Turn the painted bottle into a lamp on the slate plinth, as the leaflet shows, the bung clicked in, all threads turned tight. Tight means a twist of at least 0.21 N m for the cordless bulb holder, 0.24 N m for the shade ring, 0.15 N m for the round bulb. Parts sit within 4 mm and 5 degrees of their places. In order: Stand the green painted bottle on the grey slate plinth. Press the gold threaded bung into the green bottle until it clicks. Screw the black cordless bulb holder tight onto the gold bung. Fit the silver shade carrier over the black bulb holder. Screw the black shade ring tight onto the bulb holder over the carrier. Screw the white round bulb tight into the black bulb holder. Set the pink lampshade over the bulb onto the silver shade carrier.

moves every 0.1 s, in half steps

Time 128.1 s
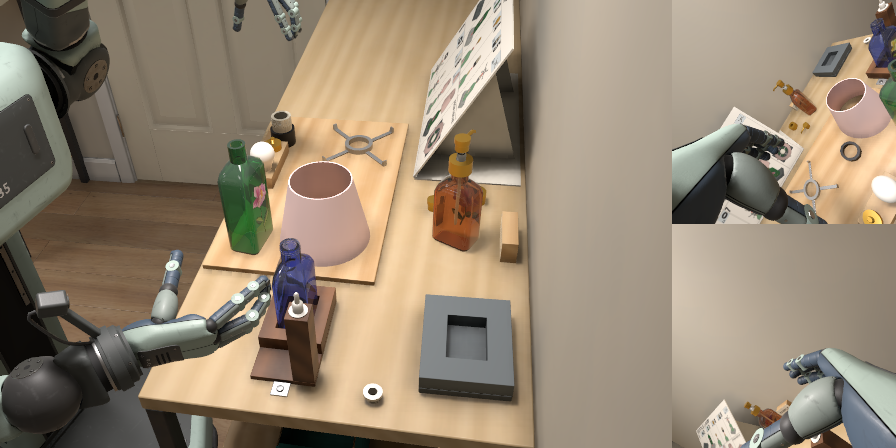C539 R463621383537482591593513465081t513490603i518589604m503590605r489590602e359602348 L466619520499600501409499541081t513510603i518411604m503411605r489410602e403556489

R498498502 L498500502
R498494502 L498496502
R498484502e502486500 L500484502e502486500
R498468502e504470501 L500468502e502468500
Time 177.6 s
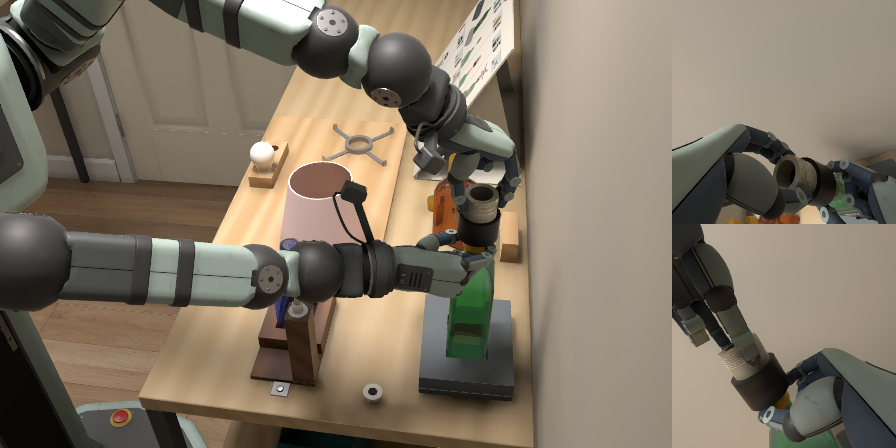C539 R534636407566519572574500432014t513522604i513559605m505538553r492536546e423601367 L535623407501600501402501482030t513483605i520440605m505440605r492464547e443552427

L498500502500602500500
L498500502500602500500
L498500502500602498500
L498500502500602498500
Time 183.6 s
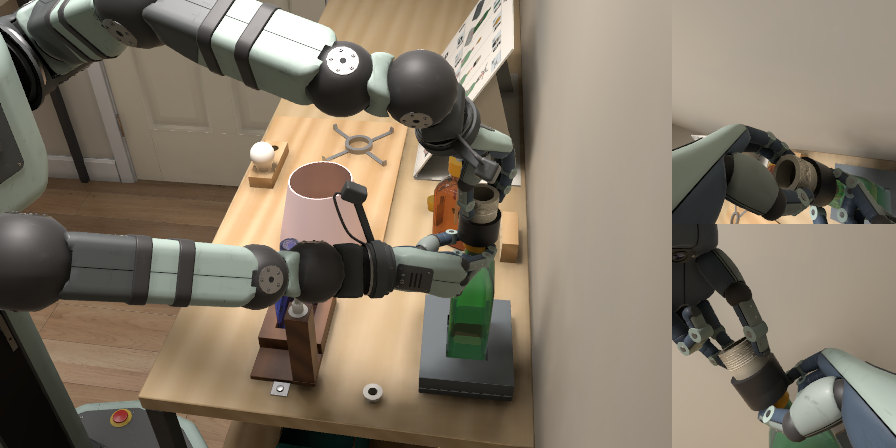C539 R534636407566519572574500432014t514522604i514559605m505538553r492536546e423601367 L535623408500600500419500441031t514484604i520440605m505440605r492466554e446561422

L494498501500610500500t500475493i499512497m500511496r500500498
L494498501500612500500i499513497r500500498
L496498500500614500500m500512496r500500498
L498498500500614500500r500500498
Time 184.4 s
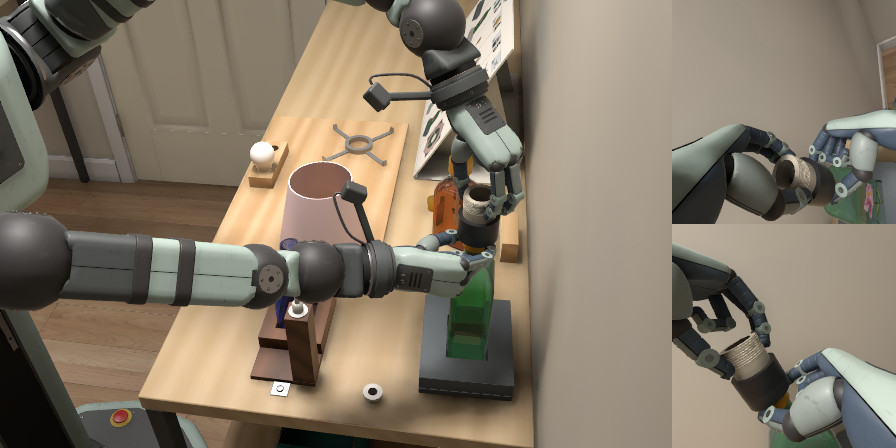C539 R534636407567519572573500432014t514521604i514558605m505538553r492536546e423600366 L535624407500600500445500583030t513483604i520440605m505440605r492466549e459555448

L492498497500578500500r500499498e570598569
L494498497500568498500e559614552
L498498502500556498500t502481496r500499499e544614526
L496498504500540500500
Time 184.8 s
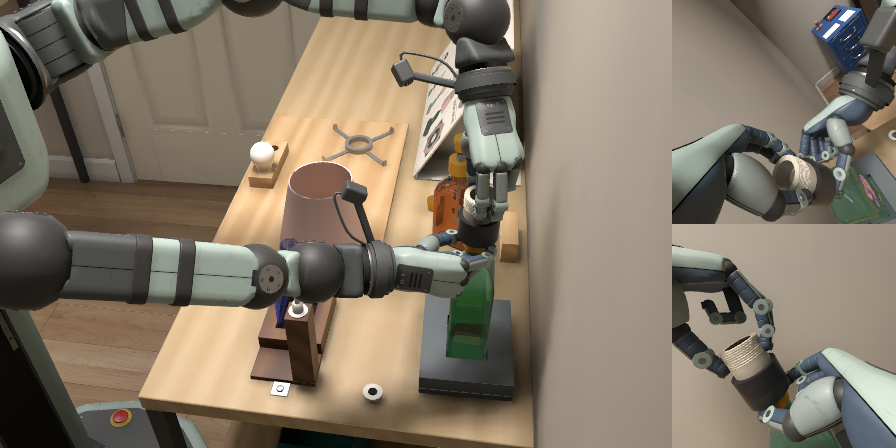C539 R534636407567519572573500432014t514522604i514558605m505538553r492536546e423600366 L535624407501600501492499600031t513484604i521441605m505440605r492464547e471576459

L494496503498520502500
Lt500482496i498508498m500508498
Lt500483496
hold
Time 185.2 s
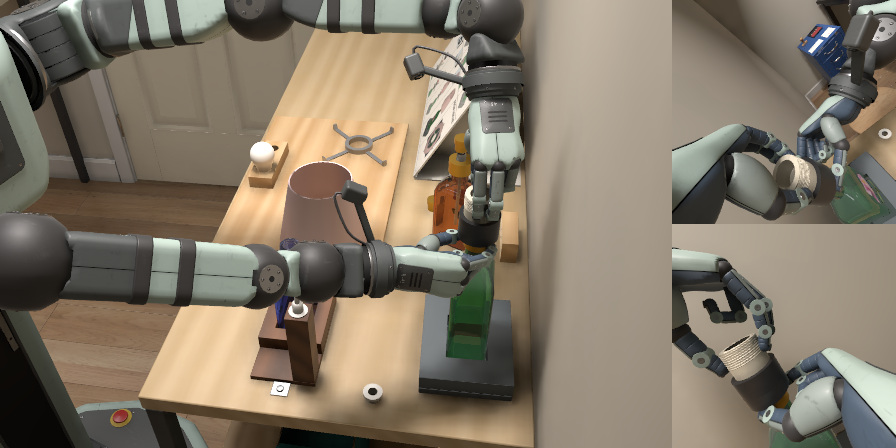C539 R534636407567519572573500432014t514521604i514558605m505538553r492536546e423600366 L535624407500600500501500600031t513484604i520440605m505440605r492464547e472581459

hold
L492498499i499509498
L490496497
hold
hold
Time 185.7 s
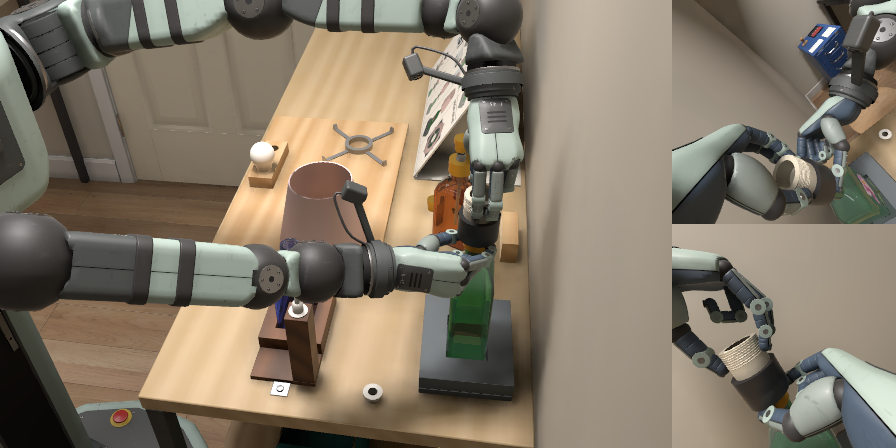C539 R534636407567519572573500432014t514521604i514558605m505538553r492536546e423600366 L535623407500600500501500600031t513484604i520440605m505440605r492464547e472581459

Lt500486497i499507499m500507498
L492496499500498500500t500495499i500503499m500503499
Lt500501500i500499500m500499500
L492496499500494498500
L492498495502478498500i500499500m500499500e492458501
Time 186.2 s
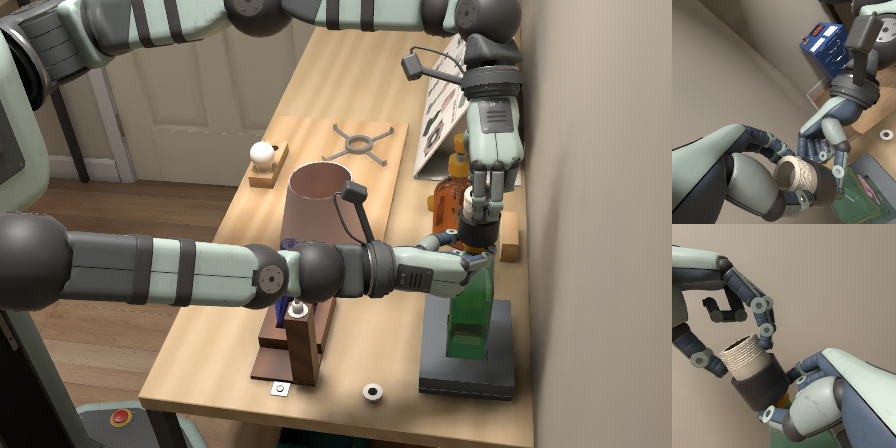C539 R534636407567519572573500432014t514521604i514558605m505538553r492536546e423600366 L535623407500600500498500600034t513486605i520439605m505439605r492464547e472579459

L492498495500458500500t501500500i500499500m500499500e475418492
L492498497500440502500t500502500i500497500m500497500e456392480
L494498501500426502500t501505500i500493500m500494500r500501502e443396464
L498500502500416500500t500508500i500491500m500491500r500501504
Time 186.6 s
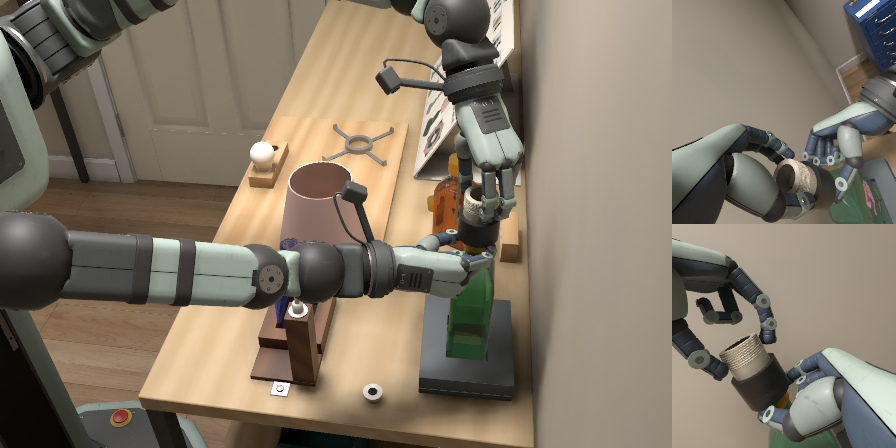C539 R534636407567519572573500432014t514522604i514558605m505538553r492536546e423600366 L534623406499600500459500591040t513488605i520436605m505435605r492464547e462558455

L500502502500404500500t500505500r500501504
L500502502500392500500t500502500r500501505
L498500502500388500500m500499500r500501504
L496500500500386500500r500501503
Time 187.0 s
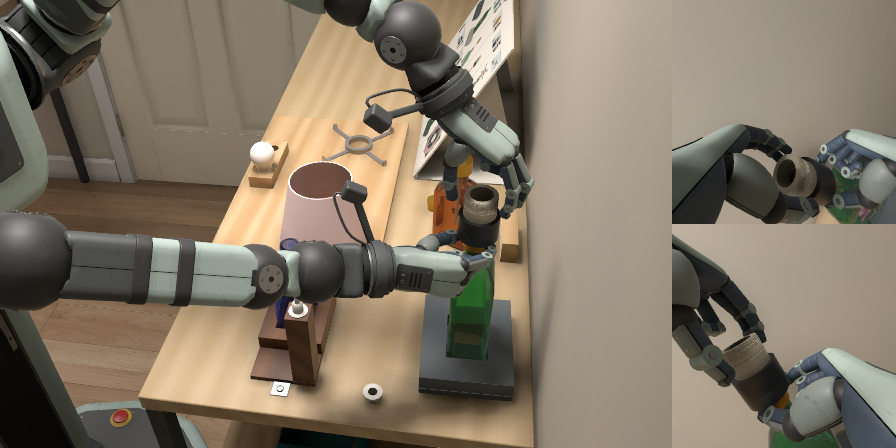C539 R534636407567519572574500432014t514522604i514558605m505538553r492536546e423601367 L535623407500600499407500538052t513493605i520429605m505429605r492466553e449547441

L498502498502386500500r500500502
L498502498500386500500
L498502498500384500500r500500501
L496502498500386502500
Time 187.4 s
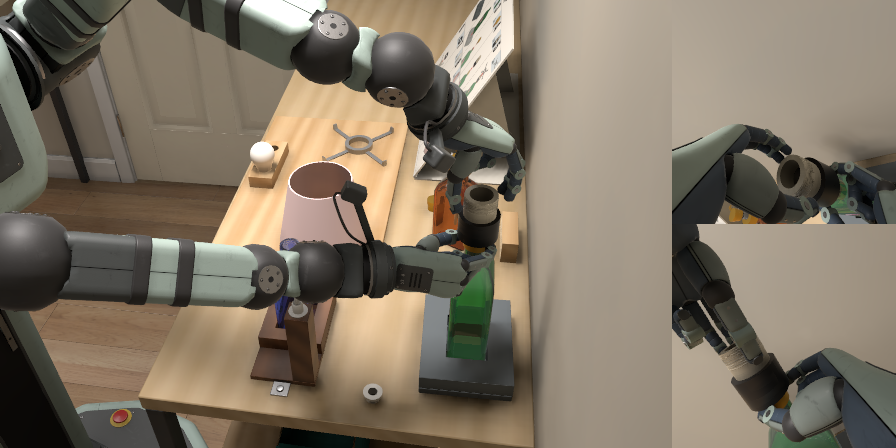C539 R534636407567519572574500432014t514522604i514559605m505538553r492536546e423601367 L535622408501600500410501456052t513493605i520429605m505429605r492466555e446556426

L494504495498404502500e538628455
L493504493498428502500
L492500499500458500500e532574501
hold
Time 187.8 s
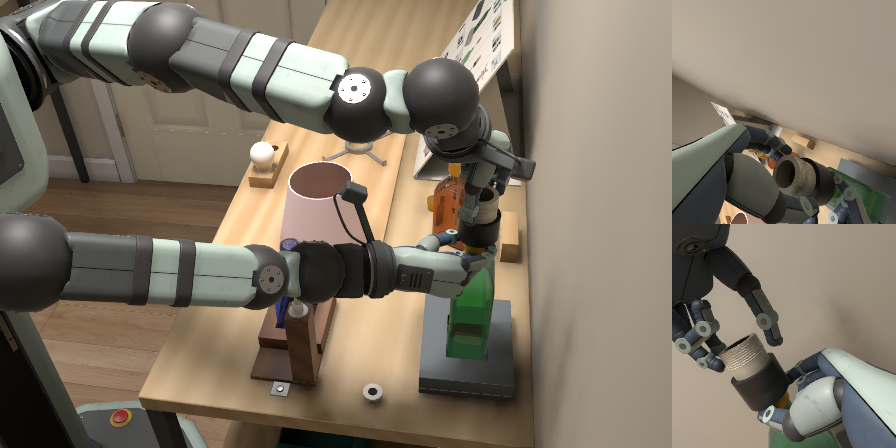C539 R534636407567519572574500432014t514521604i514558605m505538553r492536546e423601367 L535623407500600500447500415052t513493605i520429605m505429605r492466556e453577420

hold
L494500501
hold
L496500502
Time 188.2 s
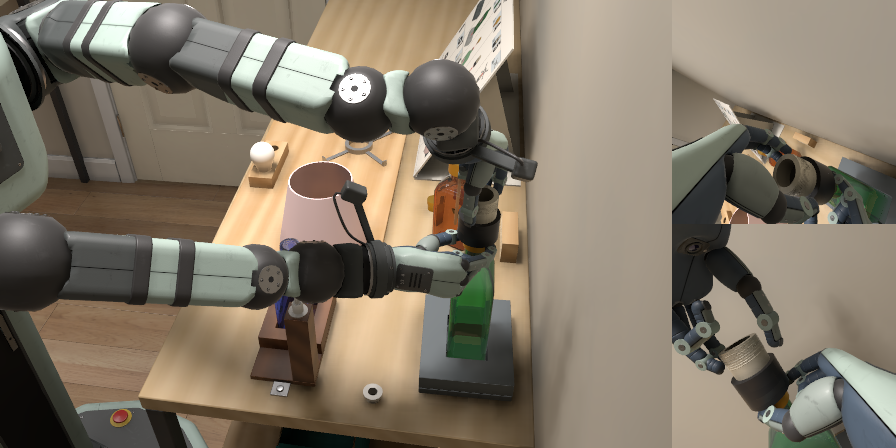C539 R534636407567519572574500432014t514522604i514558605m505538553r492536546e423601367 L535623407500600500448500415052t513493605i520429605m505429605r492466556e453577420

L496500504
L497500506
L498500504
hold
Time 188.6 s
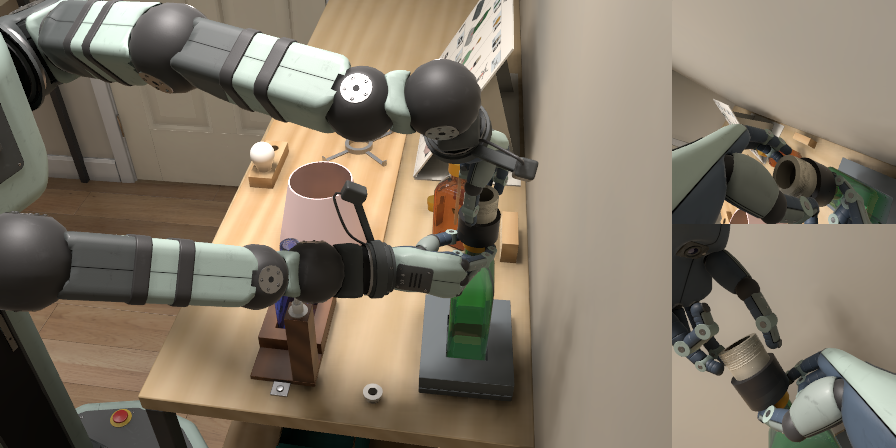C539 R534636407567519572574500432014t514522604i514558605m505538553r492536546e423601367 L535623407500600500447500415052t513493605i520429605m505429605r492466556e453577421

hold
Li500501500m500501500
L494498501500502500500t500496500i500504500m500504500
Lt500493500i500508500m500508500
L494498501500504500500t500490500i500510500m500510500
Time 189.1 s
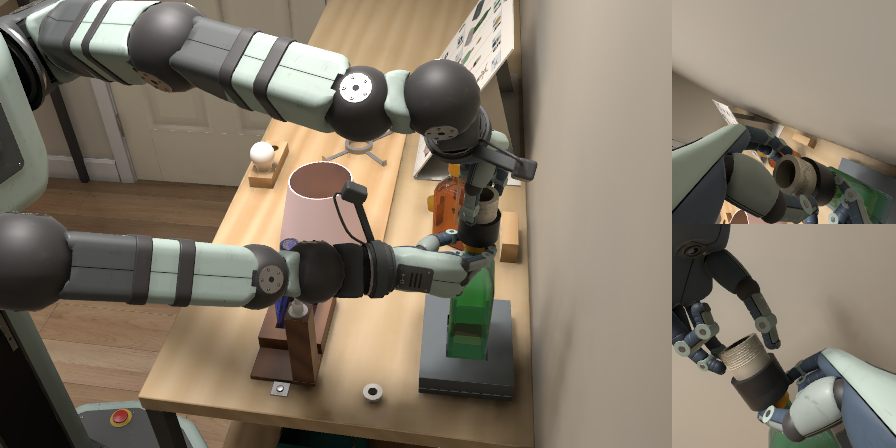C539 R534636407567519572574500432014t514522604i514558605m505538553r492536546e423601367 L535623407500600500447500415044t513490605i520433605m505433605r492466556e453577420

Lt500489500i500511500m500511500
L496498502500506500500t500489500i500508500m500511500
L496498504500528500500t500497499i499502499m500502499
L496500504500554500500t501487497i499505498m500505497r500500498
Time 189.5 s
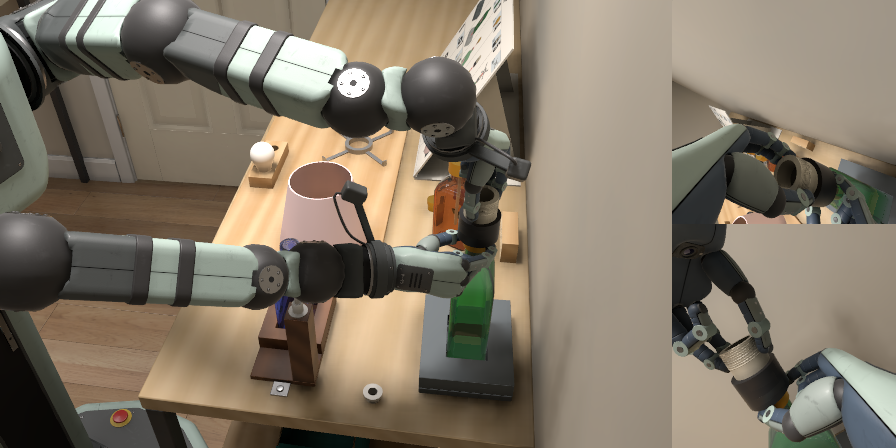C539 R534636407567519572574500432014t514521604i514558605m505538553r492536546e423601367 L535623408500600500439500421032t513485605i520440606m505440606r492466556e450572420

L496500502502582500500t501478494i499509497m500508496
L496498500502602498500t500482495i499509498m500507497r500500497
L496498500500612498500t499483496e492420566
L496498500498614500500t500481495i499510498m500508497r500500498
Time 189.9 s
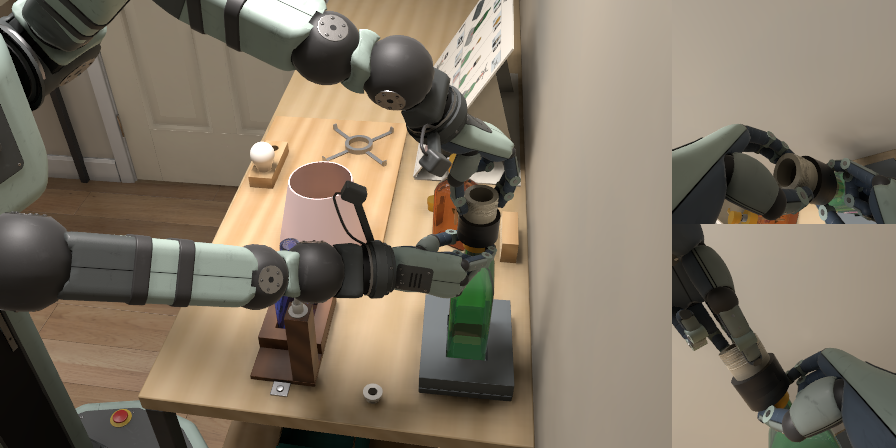C539 R534636407567519572574500432014t514521604i514558605m505538553r492536546e423601367 L535623408500600501402500478031t514483604i520439605m505440605r492466553e445552429

L496498500500614500500t500479494i499512497m500510496r500500498
L496498500500614500500t500478494r500500498
L496498498500616500500t500479494i498513497r500500498
L496498498500614500500t501479494r500500498
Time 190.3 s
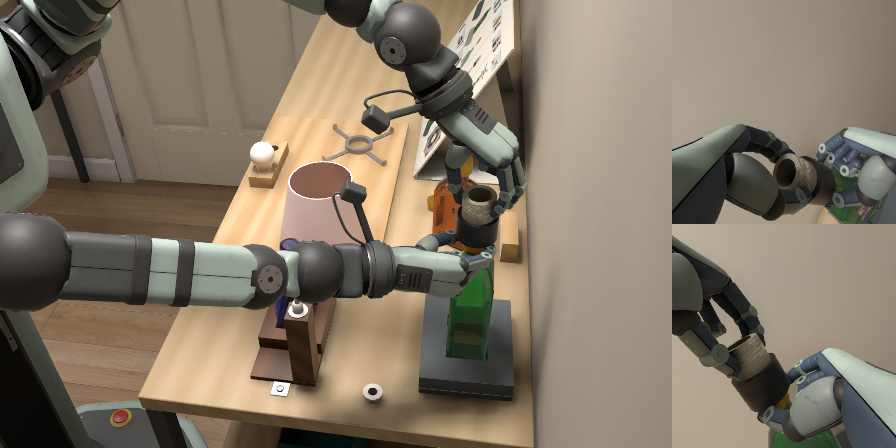C539 R534636407567519572573500432014t514521604i514558605m505538553r492536546e423601366 L534624407500600500419500558030t512482604i520439605m505439605r492466550e452548446

L496498500500608500500
L494498497500602500500t502486497i499509498m500508498r500499498
L494498497500588498500e572616551
L496498500500572498500t503484496
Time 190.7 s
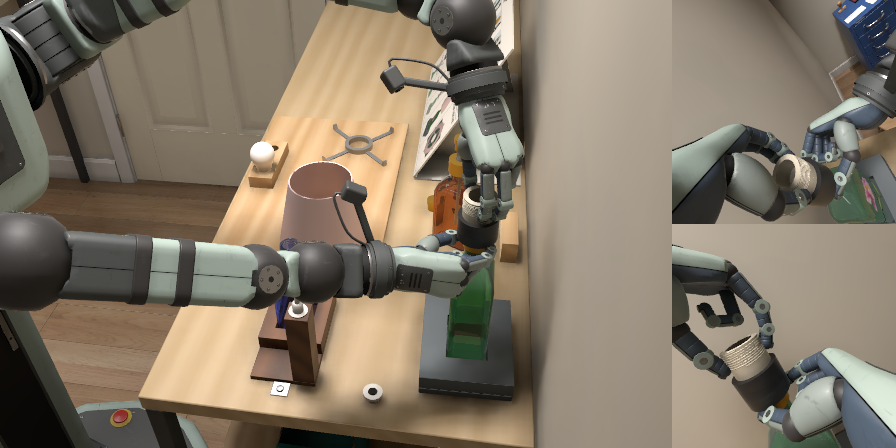C539 R534636407567519572573500432014t514521604i514558605m505538553r492536546e423600366 L534624407500600500472500596031t512483604i520440605m505440605r492465548e467566458

L496498504500550500500r500499499
Lt502480495i499509498m500508497
L492498501t500484497i499508499m500506498r500499499
L490498501500500500500t500485497i499508498
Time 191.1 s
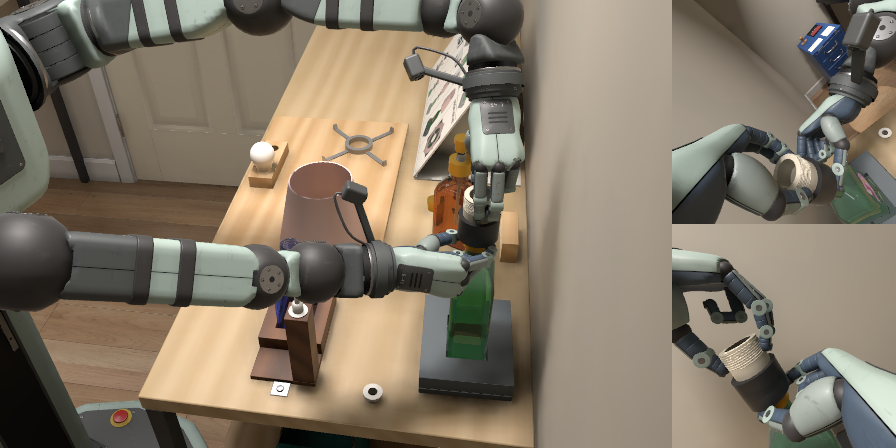C539 R534636407567519572573500432014t514521604i514558605m505538553r492536546e423600366 L535624407500600500501500600031t513483604i520439605m505440605r492464547e472579459

Lt500483496i499510498m500508497
Lt501480495i499511497m499509497
Lt500490498i500506499m500505499
L492498499500498500500t501500500i500499500m501500500
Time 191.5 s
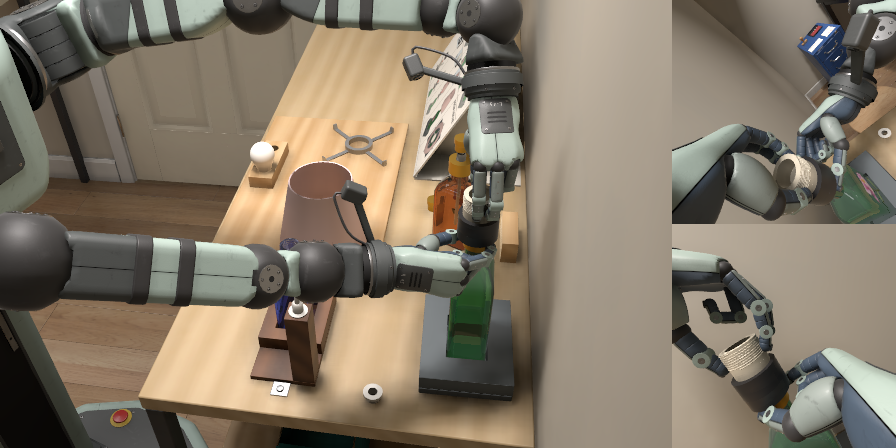C539 R534636407567519572573500432014t514521604i514558605m505538553r492536546e423600366 L535624407500600500501500600031t513483604i520439605m505440605r492464547e472579459

Lt500501500m501499500
L494498499500498500500i500499500
L494498497500486500500t500501500i500499500m500499500
L492498497500464500500i500499500m500499500e480432498
